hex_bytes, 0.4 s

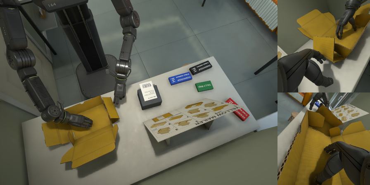R -322 967 222, 3 100 -1, 100 -3 -9, 81, tips 13 -10 103, 18 89 104, 4 90 105, -11 90 102, -24 88 85. L -132 932 360, -21 98 -5, -1 5 100, 54, tips 12 -7 104, 21 -74 105, 6 -73 105, -8 -34 55, -18 -33 49. Base. Camera 1740, 0 92 39, 100 0 0

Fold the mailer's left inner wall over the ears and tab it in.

8067FC7FB80080080001D7FB7FA7F18008008007F08047FE8008008008008008008539C17FF8D86E782A4C58008108007F47FB8008007EE800800800800800800800800800800
